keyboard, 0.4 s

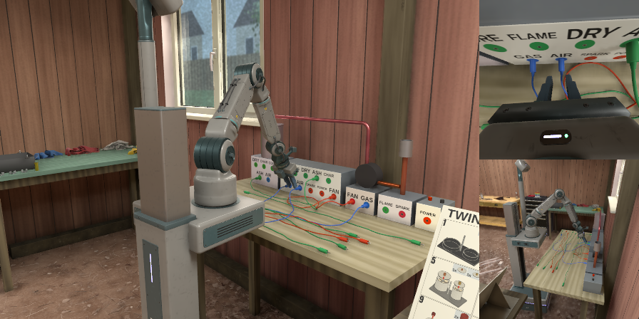R 237 458 1687, 38 86 34, 68 -1 -73, 26. Base. Camera 522, 0 19 98, 100 2 0

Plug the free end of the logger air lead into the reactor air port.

> a65 r20 s21 q14 j1
